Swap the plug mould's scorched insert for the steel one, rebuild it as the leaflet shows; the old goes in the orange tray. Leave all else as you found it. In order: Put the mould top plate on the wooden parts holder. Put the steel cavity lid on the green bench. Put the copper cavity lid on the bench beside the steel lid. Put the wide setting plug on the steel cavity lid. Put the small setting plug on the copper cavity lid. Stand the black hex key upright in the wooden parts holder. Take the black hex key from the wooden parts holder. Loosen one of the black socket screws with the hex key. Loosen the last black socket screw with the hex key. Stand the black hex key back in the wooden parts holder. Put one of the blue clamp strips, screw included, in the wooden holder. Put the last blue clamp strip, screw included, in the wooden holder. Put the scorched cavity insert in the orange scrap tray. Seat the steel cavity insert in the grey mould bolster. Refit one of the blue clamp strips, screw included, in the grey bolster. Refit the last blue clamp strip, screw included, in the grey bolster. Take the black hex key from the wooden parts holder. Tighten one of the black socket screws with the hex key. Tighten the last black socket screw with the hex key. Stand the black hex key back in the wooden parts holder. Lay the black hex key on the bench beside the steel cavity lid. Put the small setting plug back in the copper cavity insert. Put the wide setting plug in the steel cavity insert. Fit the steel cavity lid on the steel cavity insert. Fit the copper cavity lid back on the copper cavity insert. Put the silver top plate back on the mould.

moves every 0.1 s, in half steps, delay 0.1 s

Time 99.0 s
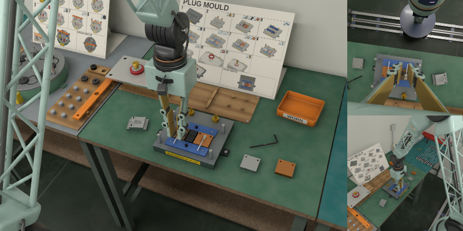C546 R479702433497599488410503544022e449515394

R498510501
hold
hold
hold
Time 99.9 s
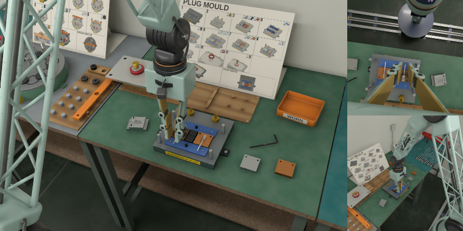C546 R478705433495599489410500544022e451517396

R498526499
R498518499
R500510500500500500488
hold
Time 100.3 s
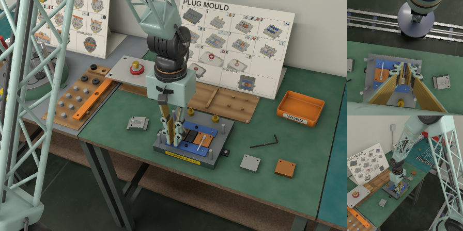C546 R478710433494599489410500544011e454520400

hold
R500504500
hold
hold
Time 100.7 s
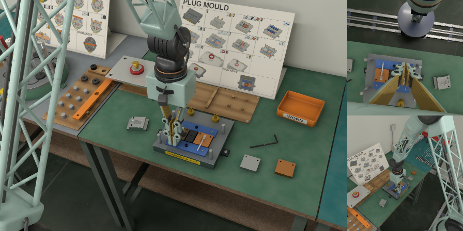C546 R478711433495599489410500544002e454520400

R502480499
R507458496
R530438481
R557442468
R581460454
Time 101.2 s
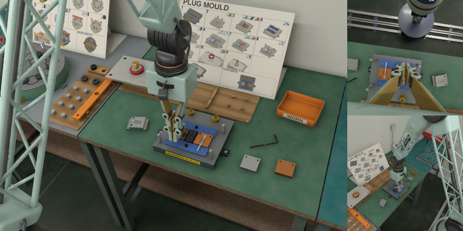C546 R480704432495599490410500544002e452516394

R591484448
R596498445
R596500445
R596500443
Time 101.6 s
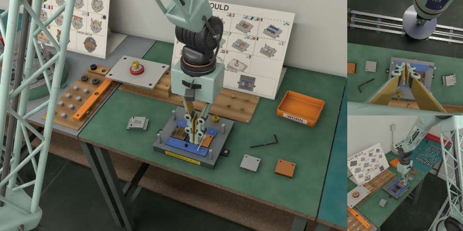C546 R498698422493599490410498544002e460515384

R598502446
R596508445
R593520447
R579544453
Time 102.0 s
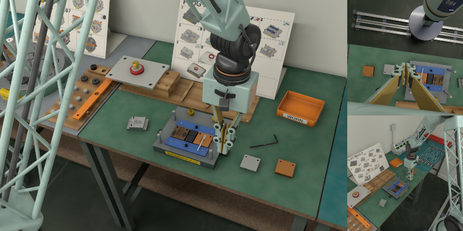C546 R517699411493599490410498544002e471517378

R561564465
R535568478
R515554490
R503530497
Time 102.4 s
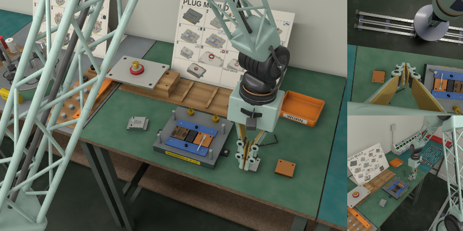C546 R530709403492599489410498544002e485525378

R500512500
hold
hold
R500508500
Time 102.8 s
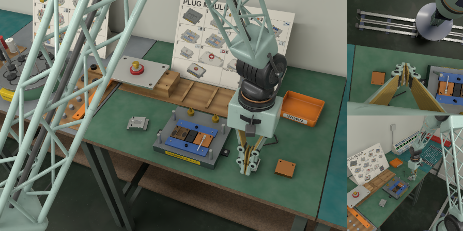C546 R531713403495599489410500544002e486527380

R500514500
R500518500
R500516500
R500510500
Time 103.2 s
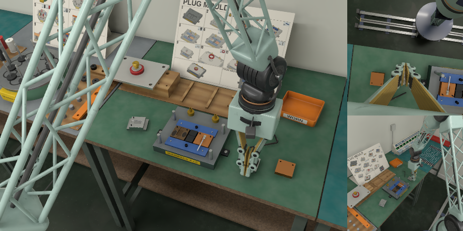C546 R531716403494599489410500544002e488528381

R500504500500500500510
R500500500501500498506
hold
R500500500500500500500
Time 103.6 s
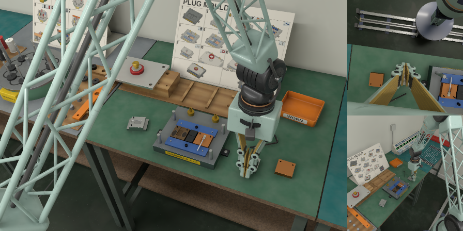C546 R531717403495599489410500544006e489529382

hold
hold
R498476499
R495450503
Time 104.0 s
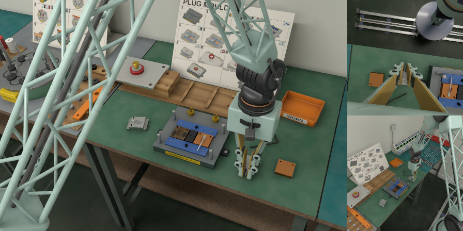C546 R531717403495599489410500544012e489529382

R478424513500500500503
R457422528500500500504
R433438542
R418462550499500502505
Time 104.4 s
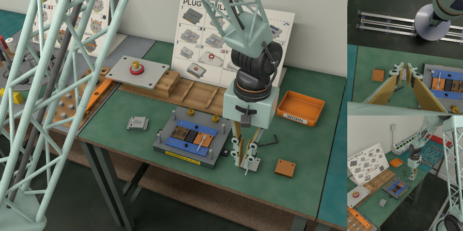C546 R526704406495599489410500544013e478521378

R408486556
R406496557
R408506556
R418516548
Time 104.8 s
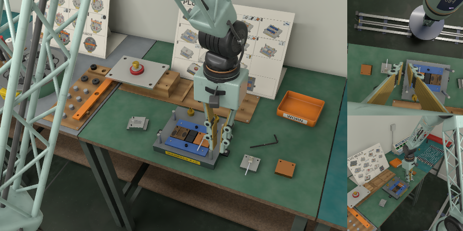C546 R509699417496599489410502544018e465516382

R443526532
R472534517
R491526504
hold
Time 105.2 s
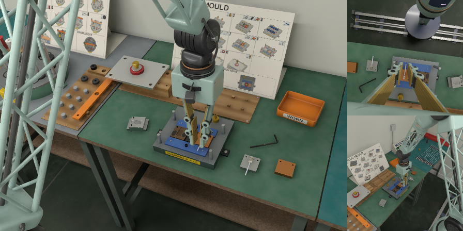C546 R497703424496599488410502544018e461517389

R500500500
hold
hold
hold
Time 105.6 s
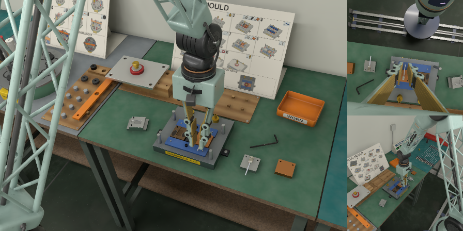C546 R497704424494599489410500544018e462518390

hold
R498514499500500500497
R498526499
R499532502500500500494
R499526502
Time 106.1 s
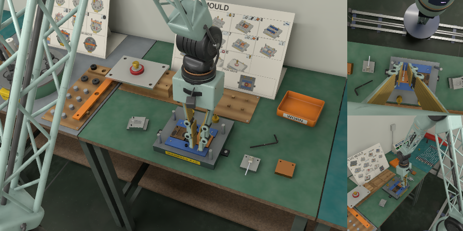C546 R496707424494599489410500544015e463519391

R499518502
R500508500501500498488
R500506500
hold
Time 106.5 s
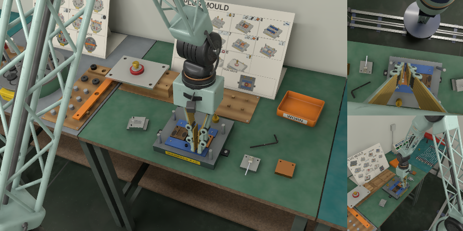C546 R496711424495599489410500544003e465521394

R500504500
hold
hold
R502478499
R510452494
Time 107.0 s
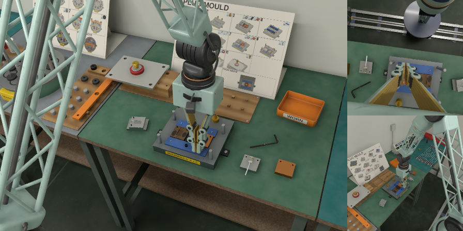C546 R496711424495599489410500544002e465521394

R536430483
R564432470
R588454458
R600480453
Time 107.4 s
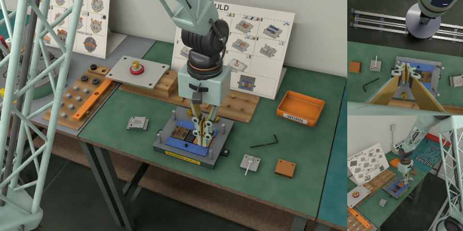C546 R503699421495599490410500544002e462516384

R609498451
R609500449
R607500449
R607502449
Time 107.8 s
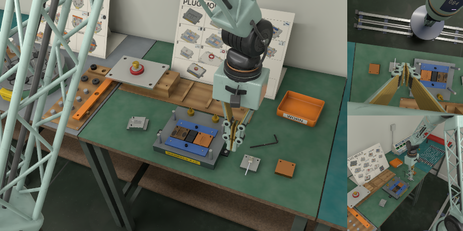C546 R524696411493599490410498544002e473518377

R607510449
R604524452
R588550458
R569572467
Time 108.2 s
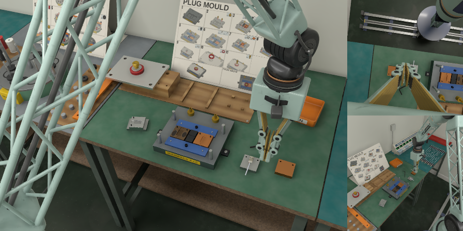C546 R546698401493599490410498544002e486523372

R541576480
R517560492
R502534499
hold
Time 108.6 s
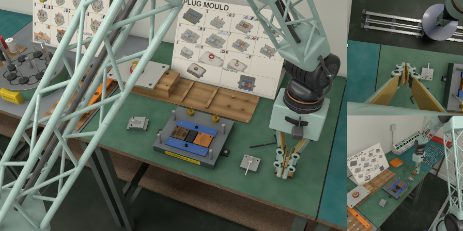C546 R555712397493599489410499544002e498533373

hold
hold
R500508500
R500516500
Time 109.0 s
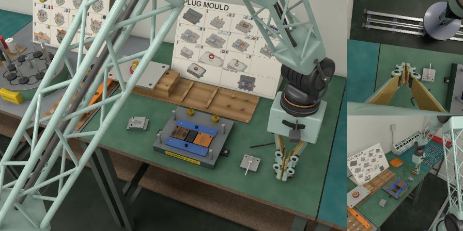C546 R555713397495599489410500544002e498533374

R500520500
R500516500
R500510500
R500504500500500500510
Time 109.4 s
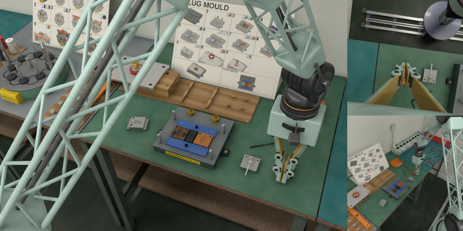C546 R555716397495599489410500544002e500535375

R500500500500500500506
hold
hold
hold
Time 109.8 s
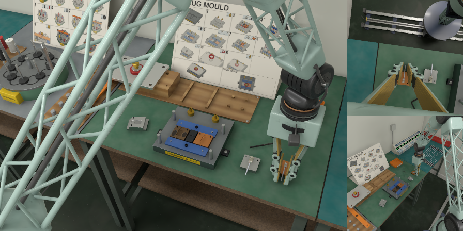C546 R555717397495599489410500544016e501535375

hold
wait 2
R498484506499508504500
R500468515496520507504
R502466538492538514500
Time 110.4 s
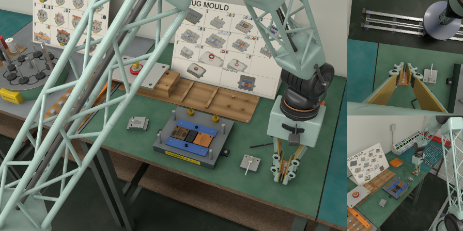C546 R555716397494599489411500546012e500535375

R504476561487554523506
R504490576483560533500
R504492578482560536503
R503496580481560538500
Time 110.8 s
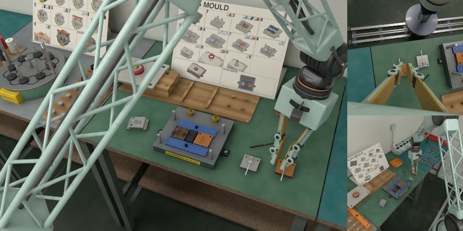C546 R556710407476596486432494573018e506542381

R503496580479558540500
R504502578479552540500
R503506573478546542500
R500516554482536535500
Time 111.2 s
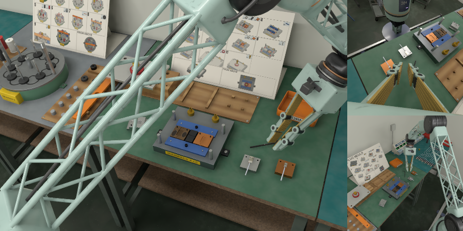C546 R557709424448584486467495594021e520564390

R500526531488524528503
R497520512495514517500
hold
R498500499
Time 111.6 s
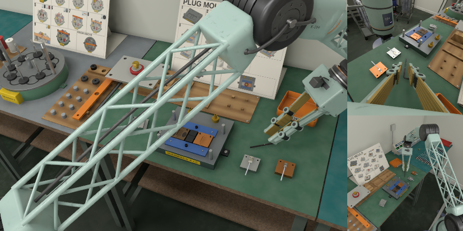C546 R557713431431571489485501599024e531583394

hold
hold
hold
hold
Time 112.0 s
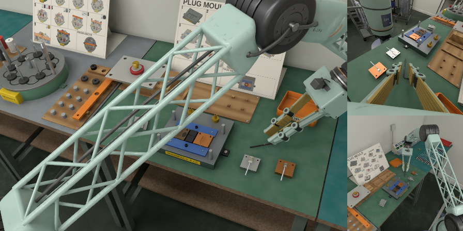C546 R556713431430571490486500599024e531584394

R500514500500500500496
R500526500500500500492
R500532500
R502526501
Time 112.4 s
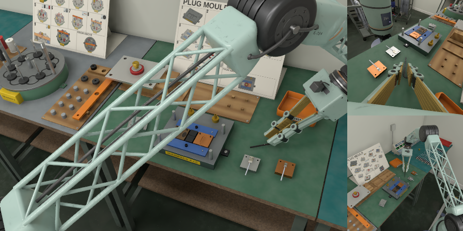C546 R556716431430571490486500599016e532585394

R502516501
R500508500
hold
R500506500500500500492
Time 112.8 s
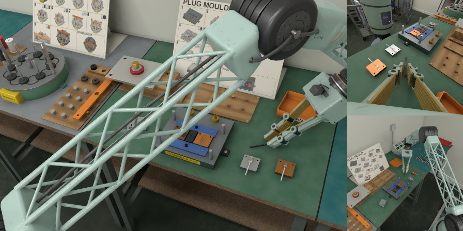C546 R557718431430570490486500599016e533588395

R500508500500500500492
R500508500500500500492
R498506501501500498491
hold
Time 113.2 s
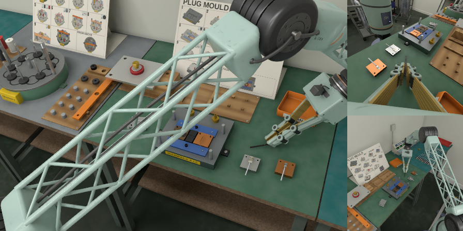C546 R557719431429570490486500599006e533589395

hold
hold
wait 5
R500482500493504494500
R498454501483506485500
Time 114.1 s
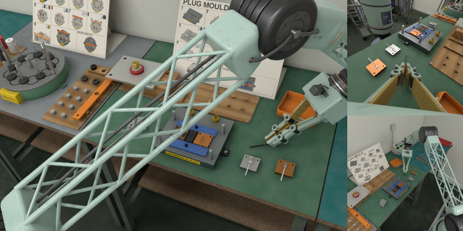C546 R557719431430571490486500599004e533588395

R492418506472508474500
R484402514464508465500
R461408529461506462500
R440426546460502464500
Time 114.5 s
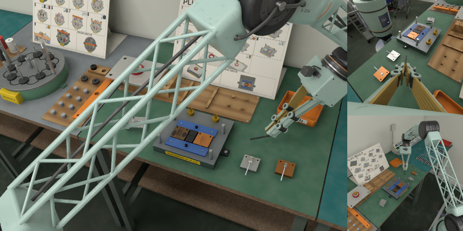C546 R555705432440578482494518598004e522572397

R423448560462500465500
R416466566462500463500
R411482569467500462500
R413490569471500461500
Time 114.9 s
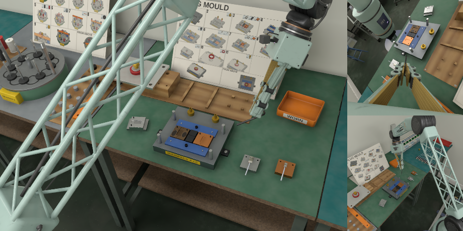C546 R541694443461584462505543590004e500557410

R413492569478498461500
R413492567482498460500
R411494567487498457500
R413494567491498456500
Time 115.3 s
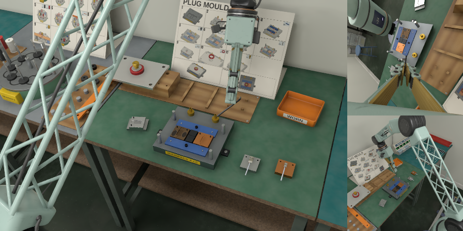C546 R523692457486584447518555582004e478552425

R411492569496496455500
R413494569500496456500
R413494569504496455500
R413494569510496457500
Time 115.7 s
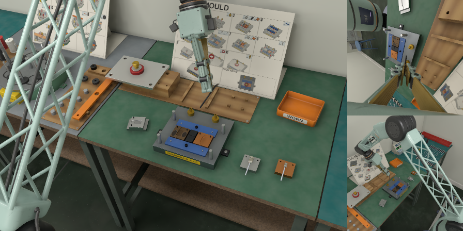C546 R505691471514581443534550580004e454548436

R411492569513494460500
R413494569517494461500
R413494567521494462500
R413496567524494465500
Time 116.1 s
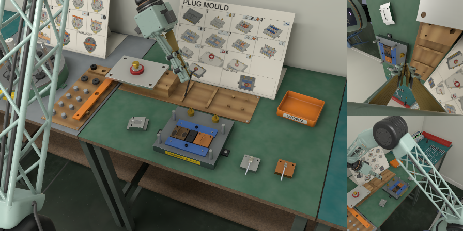C546 R487689485541577450544532584004e431546442

R416498564527494470500
R425506560526494474500
R447516542519496482500
R473526524511498491500
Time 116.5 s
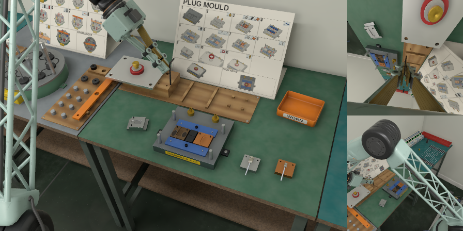C546 R470689499560572465545506589004e412545444

R492522506
hold
hold
hold
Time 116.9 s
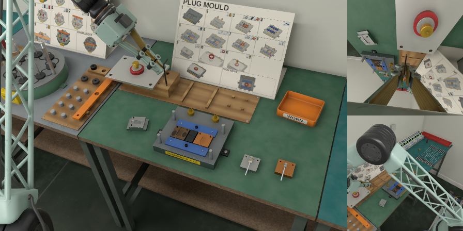C546 R466693502564571469544500590004e408547447

hold
hold
hold
R502506501498500499500
R502510501
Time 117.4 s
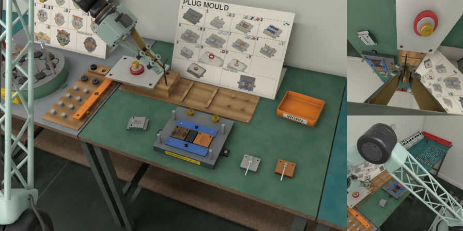C546 R466693502563571469544500590004e409547446

R502510501498500499500
hold
hold
hold
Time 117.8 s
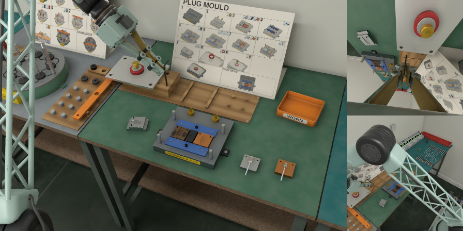C546 R466694502563571468544501590004e409548448

R500504500
R500510500
hold
hold
hold
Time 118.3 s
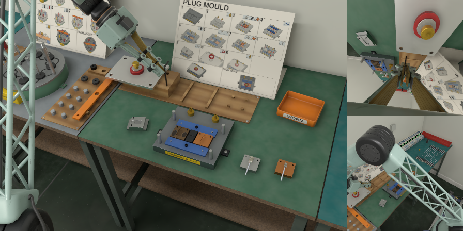C546 R467696502563570468544501590004e409549448

hold
R500508500
R500516500
R500518500
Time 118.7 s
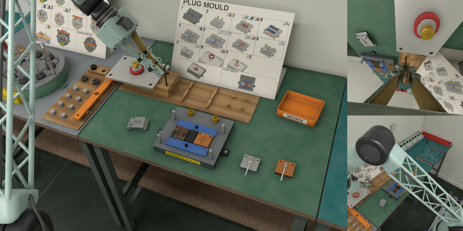C546 R466696502563571468544501590004e409549448

R500514500
hold
hold
hold
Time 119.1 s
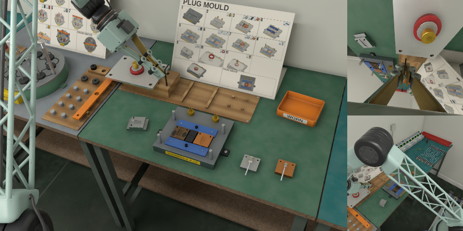C546 R466699502564570468544501590004e409551450

R500500500499500502514
hold
R500500500500500500500
hold
hold
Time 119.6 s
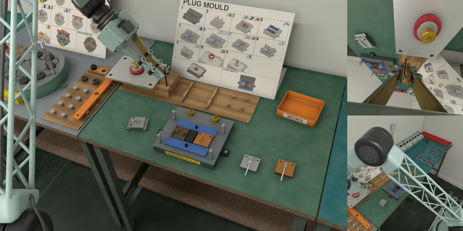C546 R466699502563571468544501590018e409551450

hold
R495494505497496503500
R486482513495490511500
R481472518490480522500
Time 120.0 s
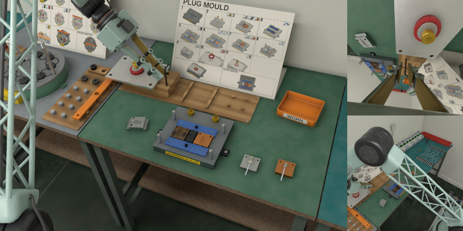C546 R466698502563571468542503591020e409551450

R485470517482468535500
R490474514480458542500
R495474509482454545500
R500474506484454543500
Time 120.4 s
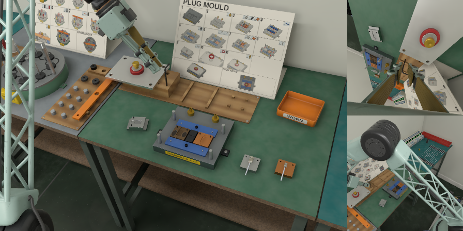C546 R463692506552581473517522596020e411544444

R505476505486454542500
R510476503489452541500
R513478497491450539500
R518484495494450538500
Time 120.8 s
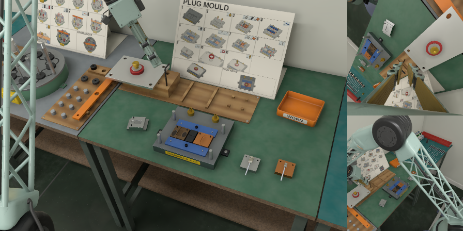C546 R464687506536591479476530592020e418536435

R521490491496452538500
R523494492498452537500
R525498490501452534500
R524502488504450532500
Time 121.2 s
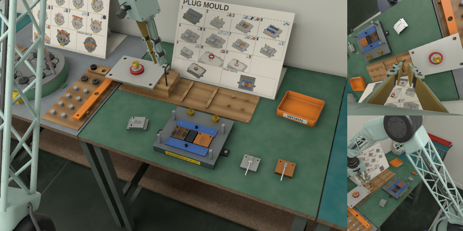C546 R468685505518597486439522576020e428531427

R522504487506450531500
R520506489507452529500
R515518492506462522500
R510534492504476516500
